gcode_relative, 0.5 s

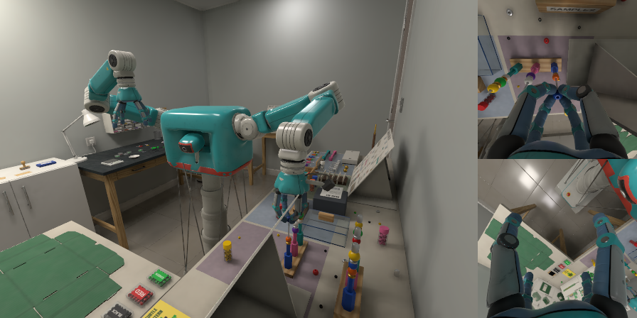R 349 -60 398, 0 0 -100, 0 100 0, 126, tips 0 -73 123, 72 0 123, 0 72 123, -72 0 123. L 356 564 171, 8 0 -100, 69 73 5, 11, tips 0 11 123, 11 0 123, 0 -13 123, -14 0 123. Base. Camera 858 740 496, -80 -52 -29, -53 84 -5

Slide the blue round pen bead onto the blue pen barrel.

T2 G91 G1 X0.1 Y-0.3 Z-30.5 A0.0 B0.0 C0.0 S0.0
T2 M100 (index) 0.2 0.0 1.0
